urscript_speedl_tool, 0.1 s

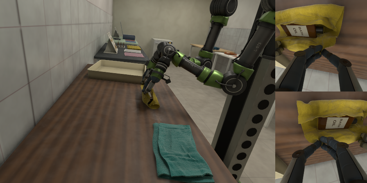R 72 342 1018, -36 90 -25, 23 -17 -96, 0, tips 0 -7 146, 12 6 147, -12 6 148. L 79 342 869, -39 90 19, -10 17 -98, 0, tips 0 8 145, 12 -5 147, -12 -5 146. Base. Camera 1249, 4 37 93, 99 -10 0

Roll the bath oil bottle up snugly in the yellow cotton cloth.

speedl(in_tool([0.024, 0.003, 0.010, 0.00, 0.00, 0.00]), a=5) # right
rq_move(255) # right
set_thumb([0.000, 0.000, 0.000]) # right
set_index([0.000, 0.000, 0.000]) # right
set_middle([0.000, 0.000, 0.000]) # right
speedl(in_tool([0.027, 0.000, 0.011, 0.00, 0.00, 0.00]), a=5) # left
rq_move(255) # left
set_thumb([0.000, 0.000, 0.000]) # left
set_index([0.000, 0.000, 0.000]) # left
set_middle([0.000, 0.000, 0.000]) # left
set_base([0.000, 0.000, 0.00])
